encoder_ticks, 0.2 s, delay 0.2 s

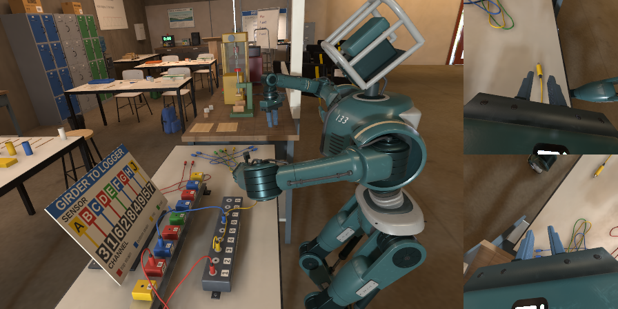R joints 123 90 -107 117 103 -107 69, 318 -409 219, -9 6 -99, 64 77 -1, 29. L joints 87 16 -113 93 -48 25 -59, 394 -121 62, -16 -75 -64, -98 21 0, 29. Torso joints 369. Base. Camera 334 893 672, 13 -90 -42, -99 -12 -6
3444,3069,834,3375,3220,832,2836,29,3035,2235,757,3106,1496,2337,1374,29,369,0,0,2048

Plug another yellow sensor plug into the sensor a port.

3444,3069,833,3374,3220,832,2837,29,3020,2204,753,3081,1491,2325,1378,29,369,0,0,2048
